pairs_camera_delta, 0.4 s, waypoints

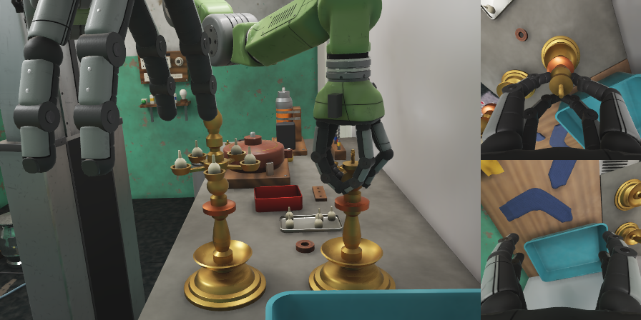R -67 -26 292, 6 96 27, 31 -27 91, 126, tips 18 -74 147, 18 74 147, -18 74 147, -18 -74 147. L 158 31 638, 6 96 27, 79 12 -61, 23, tips 18 19 145, 18 -20 145, -18 -4 145, -18 4 145. Base. Camera 391, -6 -96 -27

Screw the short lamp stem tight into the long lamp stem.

R: position x=+0 y=-1 z=+1 rotation rx=+0.1 ry=+0.0 rz=+0.1 | L: position x=-3 y=+6 z=+6 rotation rx=+0.4 ry=+7.7 rz=+2.3 grip=-15 thumb thumb_x=+0 thumb_y=-42 thumb_z=-29 index index_x=+0 index_y=+57 index_z=-47 middle middle_x=+0 middle_y=+52 middle_z=-56 ring ring_x=+0 ring_y=-52 ring_z=-57 | base forward=+0 left=+0 turn_left=+0.0
